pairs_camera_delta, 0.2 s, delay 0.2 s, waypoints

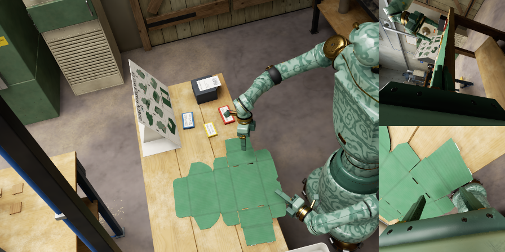R 257 68 1758, 14 76 63, 30 -64 71, 84. L 379 284 1648, -65 -51 57, 21 59 78, 3. Base. Camera 2316, -15 -61 -78

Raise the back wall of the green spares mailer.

R: position x=-7 y=-14 z=-15 rotation rx=-5.1 ry=+24.1 rz=+0.1 grip=-7 | L: position x=+15 y=-19 z=-14 rotation rx=+3.3 ry=+16.0 rz=-14.8 grip=-2 | base forward=+0 left=+0 turn_left=+0.0
